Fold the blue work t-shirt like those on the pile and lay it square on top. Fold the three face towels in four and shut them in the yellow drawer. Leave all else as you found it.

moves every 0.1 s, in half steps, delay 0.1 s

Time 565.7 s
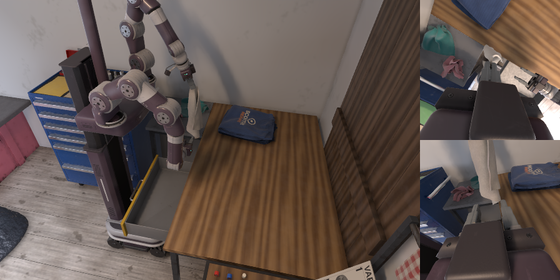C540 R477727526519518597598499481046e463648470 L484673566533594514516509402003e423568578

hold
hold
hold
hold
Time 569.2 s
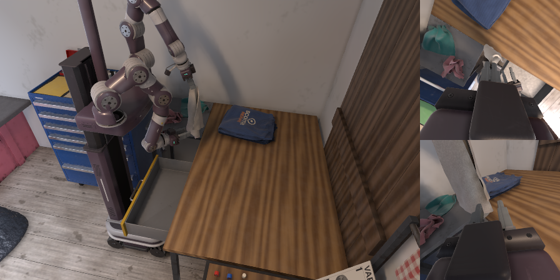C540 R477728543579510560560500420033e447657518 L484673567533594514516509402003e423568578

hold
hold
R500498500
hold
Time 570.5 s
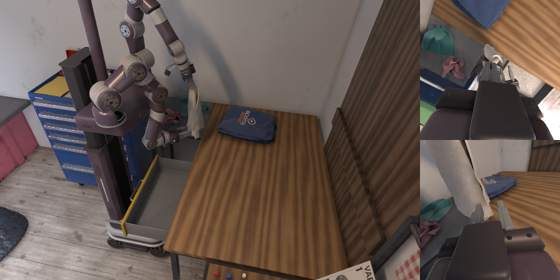C540 R479728545583509556556500417033e443656522 L484673566533593514516509402003e423568578

R519498513
R523500515
R526500516
R526500516
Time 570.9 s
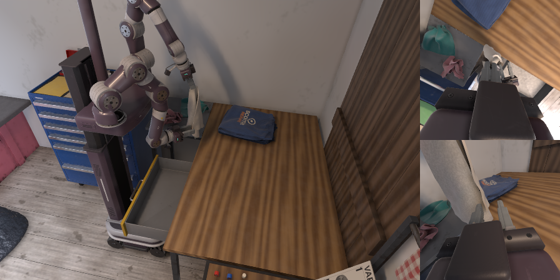C540 R484728548583509556556500417033e444656523 L484673566533593514516509402003e423568578

R522498514
R516500508
R511500505
R506500501
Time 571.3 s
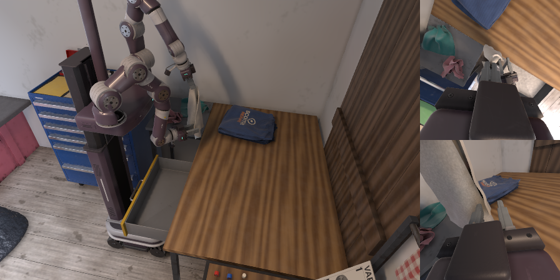C540 R489728551583509556556500417033e446655523 L484673566533594514516509402003e423568578

hold
R499498498
hold
hold
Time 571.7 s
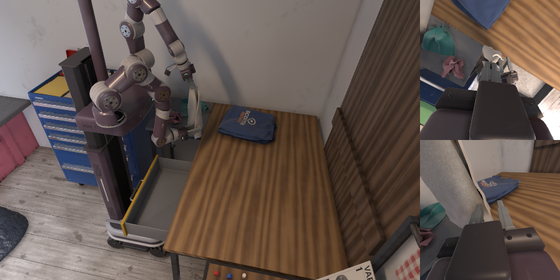C540 R490728551583509556556500417033e446655523 L484673566533594514516509402003e423568578

hold
hold
hold
hold
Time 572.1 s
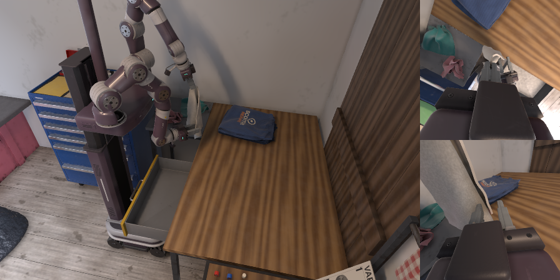C540 R490728551583509556556500417033e446655523 L484673566533594514516509402003e423568578

hold
R500498497
R502498493
R506500491
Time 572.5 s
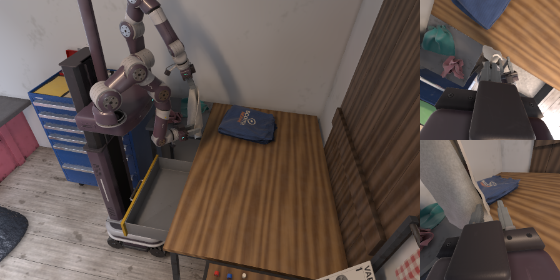C540 R490728551583509556556500417033e446655523 L484673567533594514516509402003e423568578

R509500491
R511500495
R512500499
R508498501
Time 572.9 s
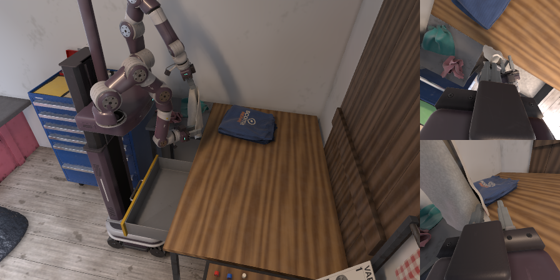C540 R492729550582509556556500417033e448655521 L484673566533594514516509402003e423568578

R503498500
R500498500
hold
hold
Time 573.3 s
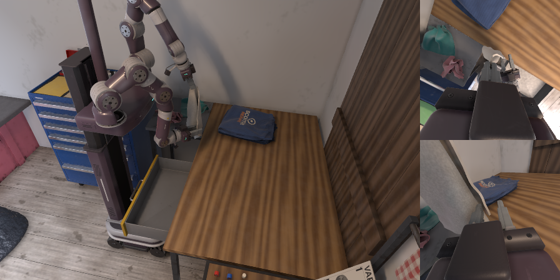C540 R493729550583509556556500417033e449655520 L484673566533594514516509402003e423568578

hold
R499498498500500500497
hold
R498500501502500499496
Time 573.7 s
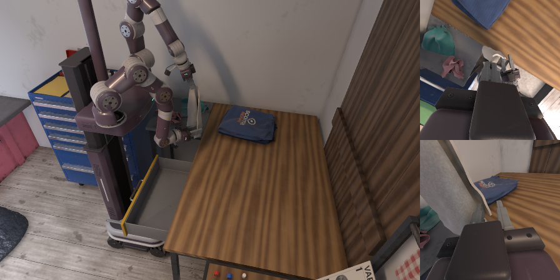C540 R493728550583509556556500417030e449655520 L484673566533594514516509402003e423568578

R497500502
R497498502500500500493
R495498504
R495498506500500500493
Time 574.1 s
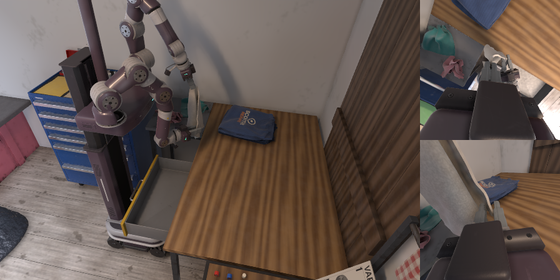C540 R493729551583509556556500417019e448655521 L484673566533594514516509402003e423568578

R495498506
R495498506500500500494
R495498506
R495498506
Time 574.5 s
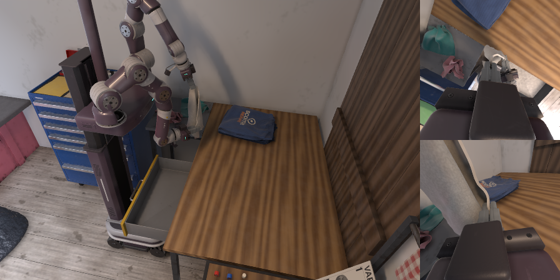C540 R492729552583509556556500417006e447655522 L484673566533594514516509402003e423568578

hold
hold
hold
R498500501
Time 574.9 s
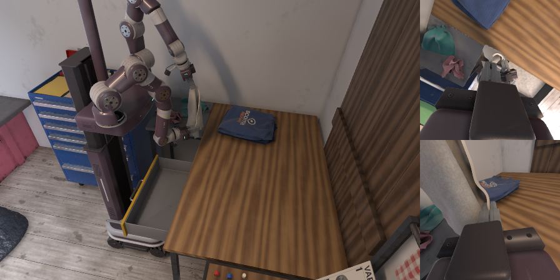C540 R492728553583509556556500417005e447655523 L484673567533594514516509402003e423568578

hold
hold
hold
hold
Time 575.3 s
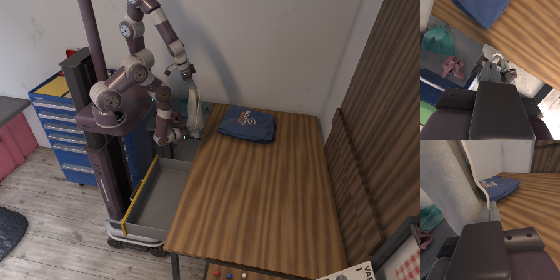C540 R492729554583509556556500417005e447655524 L484673567533594514516509402003e423568578

hold
hold
hold
hold
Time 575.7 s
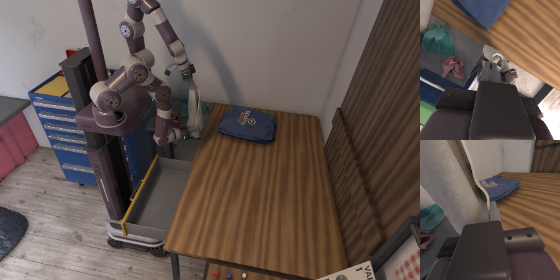C540 R492729554583509556556500417005e447655524 L484673566533594514516509402003e423568578

hold
hold
hold
hold
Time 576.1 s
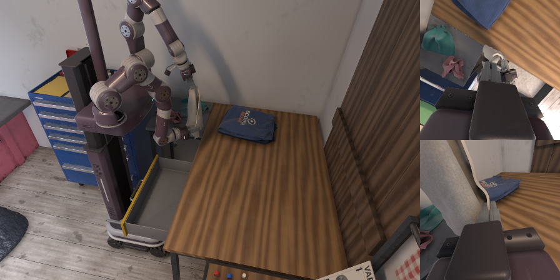C540 R492729554583509556556500417005e447655524 L484673566533594514516509402003e423568578

hold
hold
hold
hold
hold
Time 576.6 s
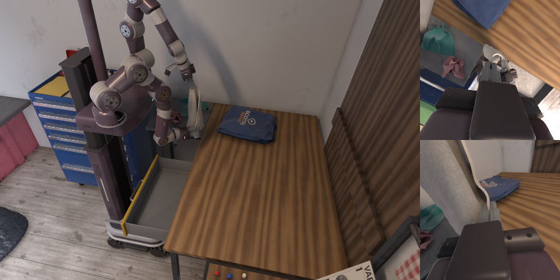C540 R492729554583509556556500417005e447655524 L484673566533594514516509402003e423568578

hold
hold
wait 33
R499498496497500500500 L499500498500502500500
R499498491 L500500497500506500500
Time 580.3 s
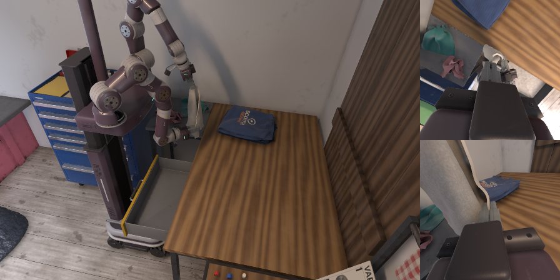C540 R492729553583509556556500417005e447655524 L484673566533594513515509402003e423568578

R498498484493500500500 L502500493500514500500
R501496477487500499500 L506502491500520500500
R502494469484500499500 L507506490502526499500
R503494460480500500500 L509506489502534499500
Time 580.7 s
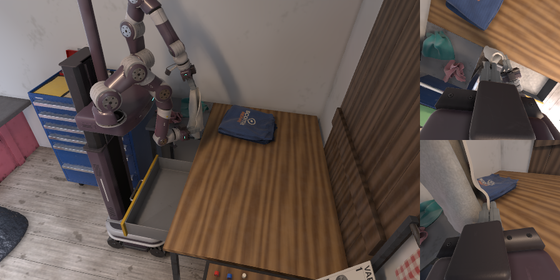C540 R492728550583513555556494417005e448653521 L485674565534594510503509400003e424568578

R503492456479500498500 L511506487502536499500
R503492456479500498500 L511508487502536499500
R503490456479500498500 L509508486500536497500
R501486454477500499500 L512506486501536494500
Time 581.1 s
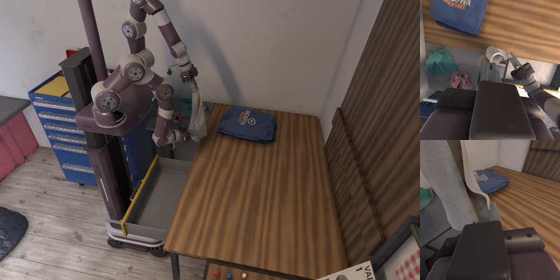C540 R493727540583521552556480420004e452647514 L488676563536593501476511404003e427568577

R501486454477502499500 L511506487502536493500
R500484453479502498500 L509506489502536493500
R500482453479500498500 L511508487501536492500
R500480453476500498500 L511508487500536490500
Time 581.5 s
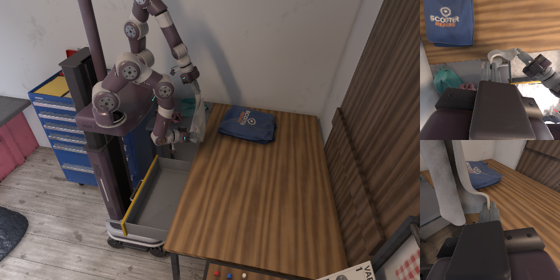C540 R493724530583529547555466424004e454640506 L491678560539592492451514414003e431568576

R500478453476500498500 L509506486502534489500
R500476453477502499500 L511506487503534488500
R499474454477502499500 L511508487502534486500
R499472454476500498500 L511508487502532486500
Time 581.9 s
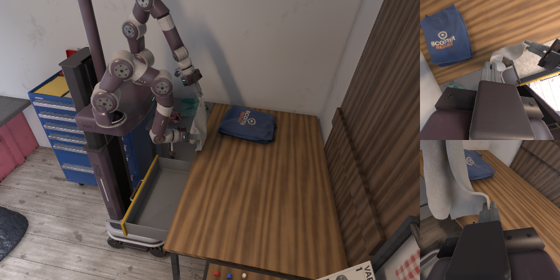C540 R494719519583537541555452432004e455631498 L494681557543588483431520431003e433570576

R500470456476500498500 L511506487503532483500
R501468457477502499500 L511506487504532482500e504518502
R501466457476502500500 L511508487505532479500e513514501
R501468460474500499500 L512508489505530479500e517514500
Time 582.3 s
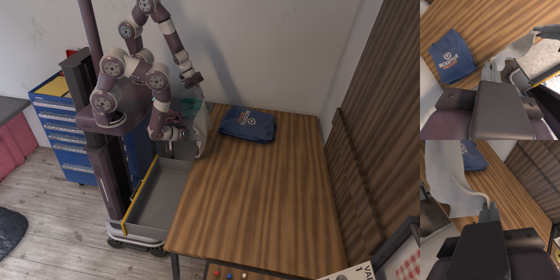C540 R494713509584543534555440442004e453621490 L497683554549583474419532450003e434575577

R500468463476500498500 L512508489504528478500e520514497
R501466464476502498500 L511508487505526476500e524514500
R502466466474502499500 L511508487507526475500e529518499
R504466468474500499500 L511508487507526475500
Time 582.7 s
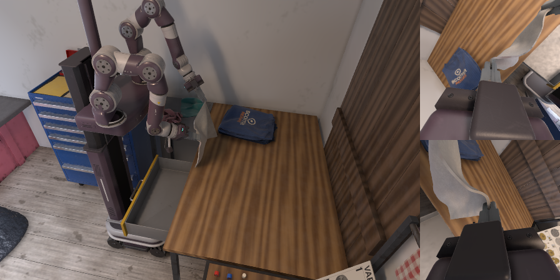C540 R494706501584548525554429454004e449611486 L500685551556576466417547470003e439578577

R503466470476500498500 L513508488507524472500
R503466470476502498500 L512508489507522472500
R503468473474502499500 L511508487509522471500
R504470475474500499500 L511508487509520471500
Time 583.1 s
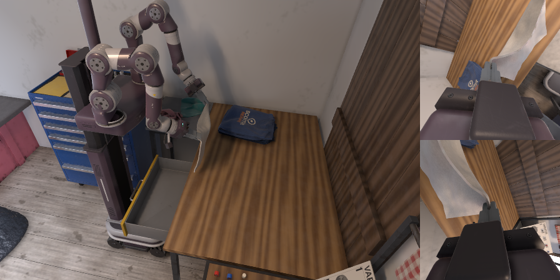C540 R495698494585551515553421469004e444601485 L504687549563566459425565488003e444583576

R504472478476500500500 L512508489510518470500
R504472478477502499500 L513508488512516469500
R504476482479502498500 L509506489511512475500
R503482488483500497500 L506504491509508481500
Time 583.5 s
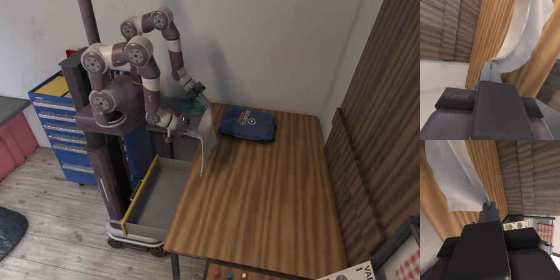C540 R496693489585552505552416483004e439594486 L507690546571555456440580504003e448591575

R501488492490500500500 L504502495505506486500
R501492494493502500500 L500502497503504490500
hold
hold
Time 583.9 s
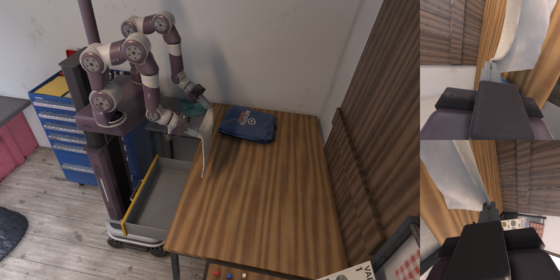C540 R497690487585552501552415490004e437592487 L508691545574550455448585509003e450594574

hold
hold
hold
hold
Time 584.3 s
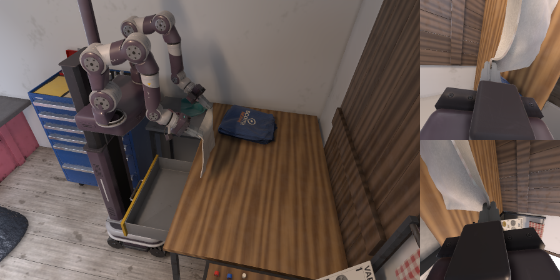C540 R497690487585552501552415490004e437592487 L508690545574550455448585509003e450594574

hold
hold
hold
hold
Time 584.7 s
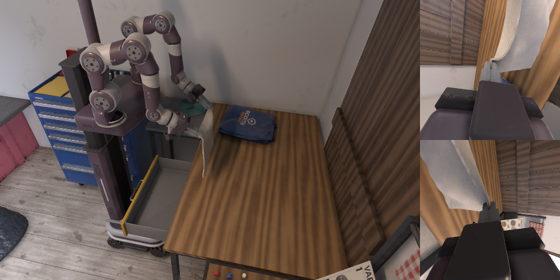C540 R497690487585552501552415490004e437592487 L508690545574550455448585509003e450594574

hold
hold
hold
hold
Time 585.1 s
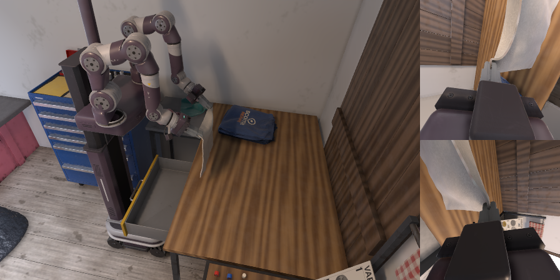C540 R497690487585552501552415490004e437592487 L508690545574550455448585509003e450594574

hold
hold
hold
hold
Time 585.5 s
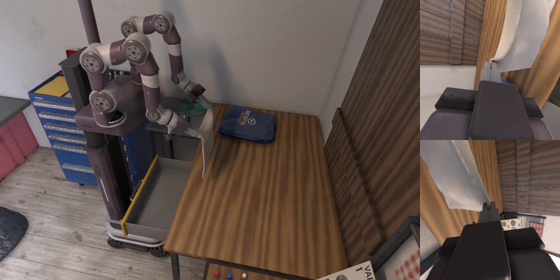C540 R497690487585552501552415490004e437592487 L508690545574550455448585509003e450594574

hold
hold
hold
hold
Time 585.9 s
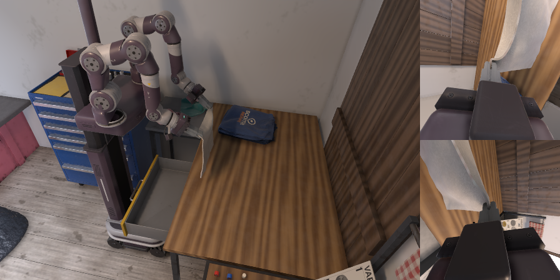C540 R497690487585552501552415490004e437592487 L508690545574550455448585509003e450594574

hold
hold
hold
hold
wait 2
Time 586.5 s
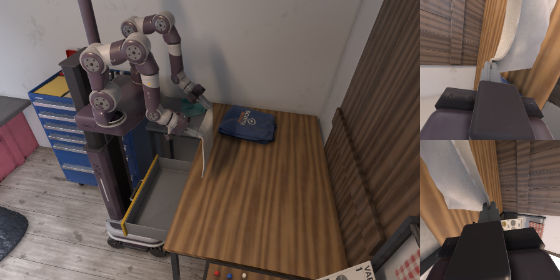C540 R497690487585552501552415490004e437592487 L508690545574550455448585509003e450594574

hold
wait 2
B500499500
B498494500
B496485500
